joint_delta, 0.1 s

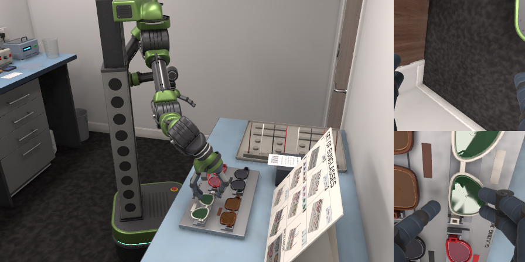R joints 85 49 62 39 -94 117, 207 -879 948, 3 -1 -100, -97 24 -3, 44, tips 0 -31 146, 12 30 147, -12 30 146. L joints -3 -46 143 0 -104 -12, 234 192 790, 51 -16 -84, -82 20 -53, 126, tips 0 75 145, 12 -74 147, -12 -74 147. Torso joints 560. Base. Camera 40 -1830 1652, 12 89 -44, 99 -14 -2

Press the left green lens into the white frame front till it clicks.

R497507477525528492501t500500500i500500500m500500500 B500500500
